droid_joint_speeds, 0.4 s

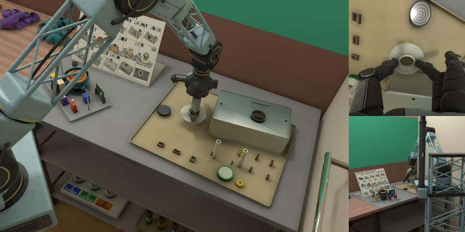R joints -8 44 10 96 -11 41 -34, 744 183 927, 0 0 -100, 55 84 0, 42, tips 0 -34 176, 30 103 173, 0 31 178, -30 108 170. Torso joints 552. Base. Camera 196 -561 1823, 37 59 -72, 89 -44 9

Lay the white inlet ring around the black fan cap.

[-0.14, -0.31, 0.04, 0.17, 0.05, 0.14, 0.18, 0.82, 0.000, 0.000, 0.000, 0.000, -0.002, 0.001, 0.000, 0.000, 0.000, 0.000, -0.007, 0.003, 0.000, 0.000, 0.000, 0.000]
